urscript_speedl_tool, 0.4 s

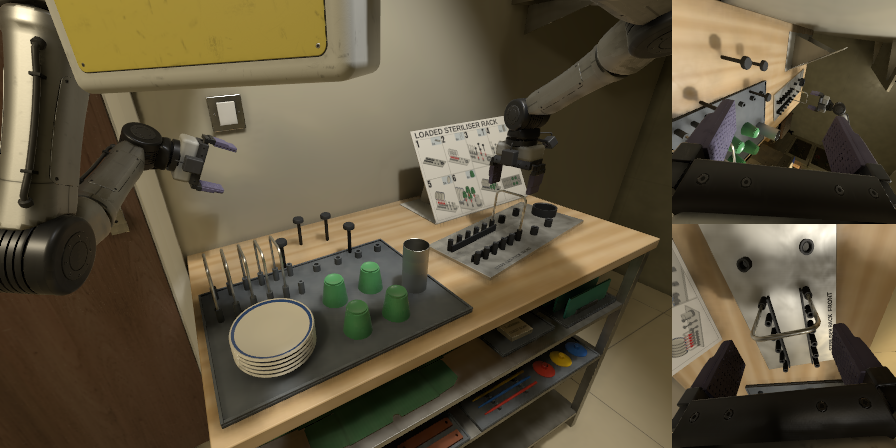R 443 309 802, 0 100 0, 51 0 -86, 94. L -280 208 746, 76 45 48, 44 -89 14, 94. Base. Camera 474, -3 45 89, 100 6 0

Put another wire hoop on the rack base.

speedl(in_tool([-0.206, -0.049, -0.030, -0.02, 0.00, 0.02]), a=5) # right
rq_move(0) # right
speedl(in_tool([0.000, 0.000, 0.000, 0.00, 0.00, 0.00]), a=5) # left
rq_move(0) # left
set_base([0.000, 0.000, 0.000])
